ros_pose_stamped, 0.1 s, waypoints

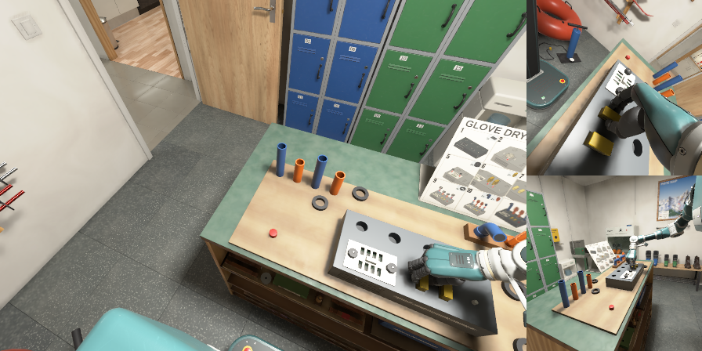R 433 -277 99, 0 2 -100, -4 100 2, 15, tips 15 32 124, 24 62 125, 6 61 125, -10 43 56, -22 42 50. Base. Camera 122 24 732, 56 25 -79, 40 -92 0
pose: {position: {x: 0.4329, y: -0.2772, z: 0.0988}, orientation: {x: 0.020, y: -1.000, z: -0.010, w: 0.002}}
gripper: {position: 0.0145}
thumb: {thumb_x: 0.0154, thumb_y: 0.0322, thumb_z: 0.1244}
index: {index_x: 0.0236, index_y: 0.0621, index_z: 0.1254}
middle: {middle_x: 0.0057, middle_y: 0.0613, middle_z: 0.1253}
ring: {ring_x: -0.0103, ring_y: 0.0432, ring_z: 0.0557}
little: {little_x: -0.0220, little_y: 0.0419, little_z: 0.0505}
base: {forward: 0.0000, left: 0.0000, turn_left: 0.000}

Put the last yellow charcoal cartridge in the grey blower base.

pose: {position: {x: 0.4323, y: -0.2767, z: 0.1000}, orientation: {x: 0.020, y: -1.000, z: -0.010, w: 0.002}}
gripper: {position: 0.0002}
thumb: {thumb_x: 0.0164, thumb_y: 0.0322, thumb_z: 0.1244}
index: {index_x: 0.0236, index_y: 0.0611, index_z: 0.1254}
middle: {middle_x: 0.0057, middle_y: 0.0603, middle_z: 0.1253}
ring: {ring_x: -0.0106, ring_y: 0.0427, ring_z: 0.0555}
little: {little_x: -0.0213, little_y: 0.0410, little_z: 0.0512}
base: {forward: 0.0001, left: -0.0003, turn_left: 0.000}
